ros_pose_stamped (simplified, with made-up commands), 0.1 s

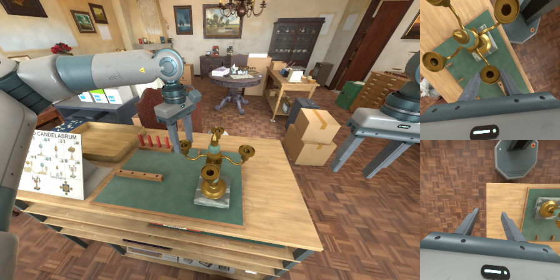R 418 -377 1147, 0 0 -100, 24 97 0, 66. L 533 114 1126, 0 -3 -100, -87 49 -2, 55. Base. Camera 142 2 1445, 80 3 -60, 4 -100 0
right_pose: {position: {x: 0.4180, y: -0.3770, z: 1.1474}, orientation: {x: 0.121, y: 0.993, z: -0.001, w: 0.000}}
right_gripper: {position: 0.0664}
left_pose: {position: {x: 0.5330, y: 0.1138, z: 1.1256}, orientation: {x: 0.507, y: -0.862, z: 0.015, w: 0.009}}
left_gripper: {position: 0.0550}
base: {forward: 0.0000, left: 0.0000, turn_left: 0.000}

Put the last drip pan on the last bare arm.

right_pose: {position: {x: 0.4181, y: -0.3769, z: 1.1473}, orientation: {x: 0.121, y: 0.993, z: -0.002, w: 0.000}}
left_pose: {position: {x: 0.5332, y: 0.1138, z: 1.1242}, orientation: {x: 0.507, y: -0.862, z: 0.014, w: 0.009}}
left_gripper: {position: 0.0690}
base: {forward: 0.0000, left: 0.0002, turn_left: 0.000}
